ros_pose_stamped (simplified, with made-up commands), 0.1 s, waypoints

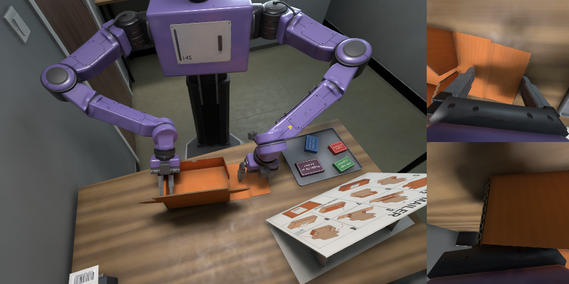R 534 -155 868, 63 -8 -77, -9 98 -18, 21. L 496 156 860, 1 -14 -99, -9 99 -14, 94. Base. Camera 839 36 1579, -57 -2 -82, 3 100 -5
right_pose: {position: {x: 0.5344, y: -0.1549, z: 0.8681}, orientation: {x: -0.074, y: 0.938, z: -0.068, w: 0.330}}
right_gripper: {position: 0.0208}
left_pose: {position: {x: 0.4957, y: 0.1565, z: 0.8597}, orientation: {x: -0.046, y: 0.997, z: -0.068, w: 0.003}}
left_gripper: {position: 0.0940}
base: {forward: 0.0000, left: 0.0000, turn_left: 0.000}

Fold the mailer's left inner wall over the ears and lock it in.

right_pose: {position: {x: 0.5344, y: -0.1550, z: 0.8621}, orientation: {x: -0.075, y: 0.935, z: -0.074, w: 0.338}}
right_gripper: {position: 0.0183}
left_pose: {position: {x: 0.4964, y: 0.1574, z: 0.8695}, orientation: {x: -0.045, y: 0.985, z: -0.165, w: 0.005}}
